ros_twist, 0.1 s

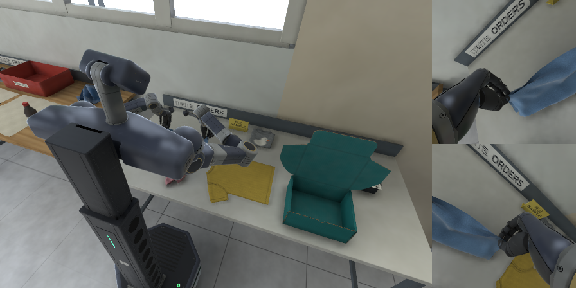R 523 -111 95, -13 0 -99, 99 0 -13, 0, tips 16 39 123, 21 55 124, 4 54 125, -12 51 121, -28 53 110. L 521 143 93, -14 0 -99, -99 0 14, 0, tips 15 -41 123, 21 -54 126, 4 -53 125, -13 -48 121, -27 -51 109. Base. Camera -417 -473 923, 72 22 -66, 33 -94 4

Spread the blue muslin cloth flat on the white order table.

right_twist: {linear: {x: 0.066, y: 0.001, z: -0.065}, angular: {x: -0.08, y: 0.22, z: 0.01}}
right_gripper: {position: 0.000}
right_thumb: {thumb_x: 0.000, thumb_y: 0.000, thumb_z: 0.000}
right_index: {index_x: 0.000, index_y: 0.000, index_z: 0.000}
right_middle: {middle_x: 0.000, middle_y: 0.000, middle_z: 0.000}
right_ring: {ring_x: 0.000, ring_y: 0.000, ring_z: 0.000}
right_little: {little_x: 0.000, little_y: 0.000, little_z: 0.000}
left_twist: {linear: {x: 0.070, y: 0.004, z: -0.065}, angular: {x: -0.05, y: 0.21, z: -0.01}}
left_gripper: {position: 0.000}
left_thumb: {thumb_x: 0.000, thumb_y: 0.000, thumb_z: 0.000}
left_index: {index_x: 0.000, index_y: 0.000, index_z: 0.000}
left_middle: {middle_x: 0.000, middle_y: 0.000, middle_z: 0.000}
left_ring: {ring_x: 0.000, ring_y: 0.000, ring_z: 0.000}
left_little: {little_x: 0.000, little_y: 0.000, little_z: 0.000}
cmd_vel: {linear: {x: 0.000, y: 0.000}, angular: {z: 0.00}}
